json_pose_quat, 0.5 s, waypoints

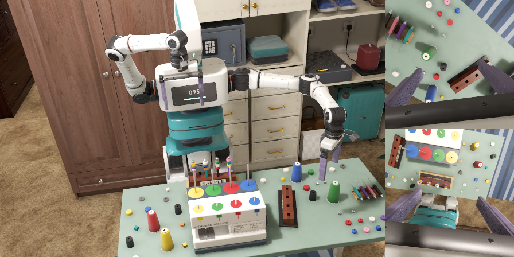R 367 -59 564, 0 0 -100, 0 -100 0, 128. L 491 507 238, 0 0 -100, 70 -71 0, 128. Base. Camera 1663 -105 1270, -84 5 -54, 11 99 -9
{"right": {"position": [0.367, -0.059, 0.564], "rotation": [0.000, 1.000, 0.000, 0.000], "gripper": 0.128}, "left": {"position": [0.491, 0.507, 0.238], "rotation": [0.002, 0.925, 0.380, 0.000], "gripper": 0.128}, "base": [0.000, 0.000, 0.000]}

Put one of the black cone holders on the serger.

{"right": {"position": [0.371, -0.089, 0.387]}}
